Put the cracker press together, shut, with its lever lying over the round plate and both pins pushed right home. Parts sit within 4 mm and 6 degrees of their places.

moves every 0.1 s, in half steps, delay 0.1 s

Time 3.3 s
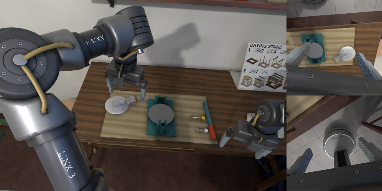C548 R592643317500600500594500466110e622541265 L491617356500600500406500534110e455546304

hold
B502500504
B508500515
B516500530
L498502503 B523501544
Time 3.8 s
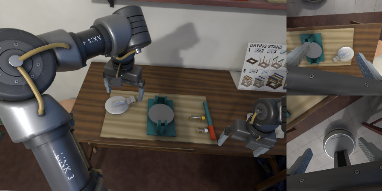C548 R588642321500600500595500470110e621541272 L486617355500600500405500530110e452546303

R495502507 L497504505 B529501556
B533502563
L496500499 B537502570
B538503573
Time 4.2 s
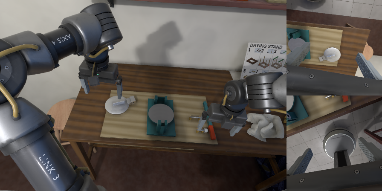C548 R570643341500600500599500488110e612541297 L464618355500600500401500512110e440546297

B539503573
B537502569
B533502560
B528502553
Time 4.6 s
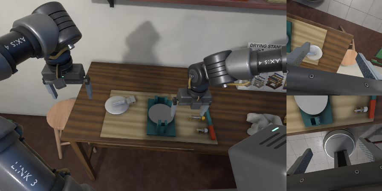C548 R547643359500600500600500509110e596541324 L439618351500600500400500491110e429546288

B521501541
R502498497 L504498498 B514501526
B507501512
R506498499 L507496500
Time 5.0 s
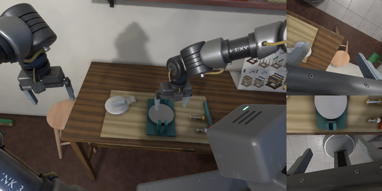C548 R535643364500600500598500518110e588541335 L429618347500600500402500482110e425546284

hold
R504500498
hold
L497502500
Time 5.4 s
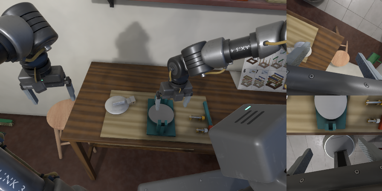C548 R537643364500600500598500518110e589541335 L430617347500600500402500482110e425546284

hold
hold
hold
B500500500
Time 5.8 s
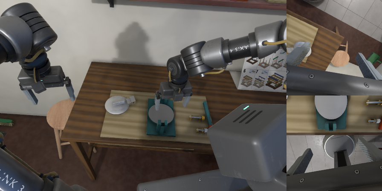C548 R536643364500600500598500518110e589541335 L430617347500600500402500482110e425546284

L497500498
L489498495502502497500
L482496490503504495500
L474494484505504493500
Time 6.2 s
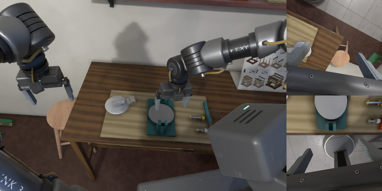C548 R536643364500600500598500518110e589541335 L428617346502600501401502484110e423547282

L466494479506506492500e479506461
L457494475510508490500e474510450
L452496471512510486500e467516443
L448500466514512483500e461526437
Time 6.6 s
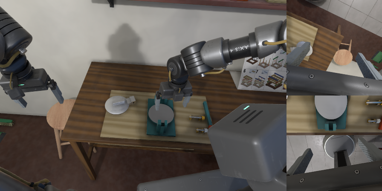C548 R536643364500600500598500518110e589541335 L420616341509599507401510489110e418549272

L447506461517516483500e458532431
L446514458520518482500e455542428
L448520459522520479500e453552428
L453530460526524477500e451562430
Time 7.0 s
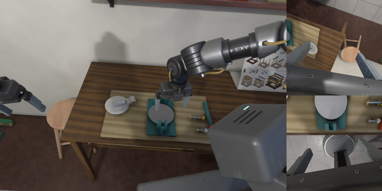C548 R536643364500600500598500518110e589541335 L409618333525595519403524504110e409557258

L457540463530528477500e453572431
L464550468535532478500e452588435
L476560476540534477500e453600445
L490566486543538476500
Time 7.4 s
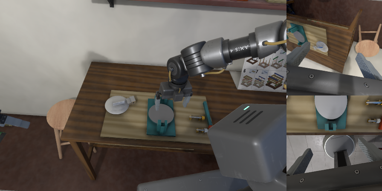C548 R536643364500600500598500518110e589541335 L402628326545583533412535532110e399575244

L504574501549542478500
L521578515554544479500
L540578530557546481500
L558574546563548483500e481626528
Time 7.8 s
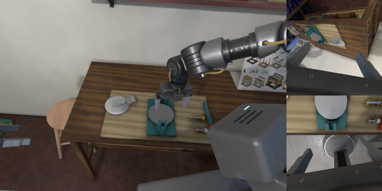C548 R536643364500600500598500518110e589541335 L405644328568560542433528569110e392600241

L573570560568550486500
L588566573570550490500
L597564582572548494500e500602590
L611556589574548498500e511586607
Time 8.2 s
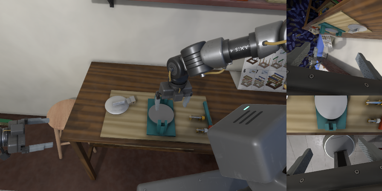C548 R536643364500600500598500518110e589541335 L422658342586533538463491593110e390624255

L625546594577548505500e520570621
L637536593578548508500e529552633
L642524587579550509500e538526638
L647512580580552512500e550506642
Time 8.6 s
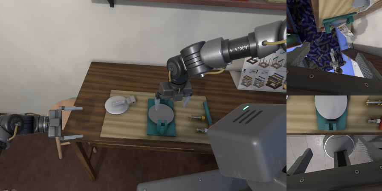C548 R536643364500600500598500518110e589541335 L449665362596521519497441580110e395635283

L645504572579550513500e555488638
L641500564579550516500e563470634
L629504556578550520500e568452626
L609512554577548527500
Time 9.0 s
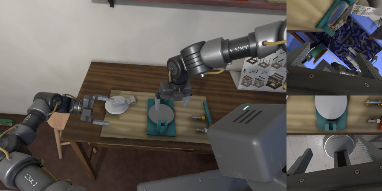C548 R536643364500600500598500518110e589541335 L477666375596527497527409533110e408629310

L585524557575544533500
L558532560570540539500
L537532562568540542500
L519522564564542545500
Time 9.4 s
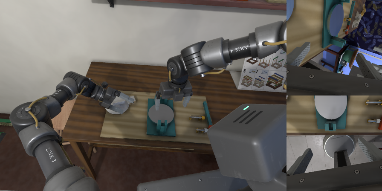C548 R536643364500600500598500518110e589541335 L491672388583555489551418475110e424614330

L503512563561542545500
L490502559557542544500
L479494554551540543500
L471486548543538540500
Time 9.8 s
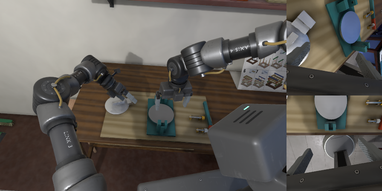C548 R536643364500600500598500518110e589541335 L489673400559581495557454432110e439599338

L466480542535536537500
L463478535528534534500
L465476529523530530500
L467474526521526526500
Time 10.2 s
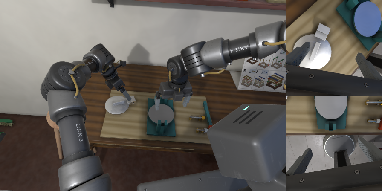C548 R536643364500600500598500518110e589541335 L482669407537593502546484413110e450588340

L471474521517522521500
L476478517512516518500
L481484513509512516500
L489488509506508512500
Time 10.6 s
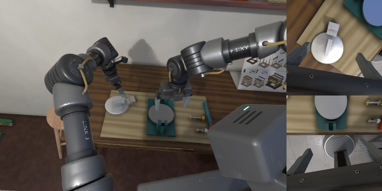C548 R536643364500600500598500518110e589541335 L477664411525597507535498406110e455582340

L494494505504504505500
hold
hold
hold
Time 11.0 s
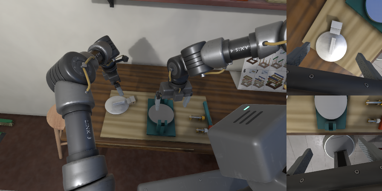C548 R536643364500600500598500518110e589541335 L476663412523597508533500406110e455581340

hold
R504502501500510500460 L501510498500500500460
R509508504500524500460 L501524498500500500460
R519516508500546500460 L500548500500500500460e491542513
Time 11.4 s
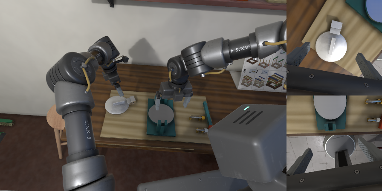C548 R537643364500600500599500510100e589542335 L476665412523597508533500406096e455582341

R528522512500568500460e531520536 L499570502500500500460e487562518
R536526515500586500460e543528547 L500582500500500500460e489572516
R539528517500594500465 L500580500500500500467e491566513
R542530517500598500500 L501560498e496548509
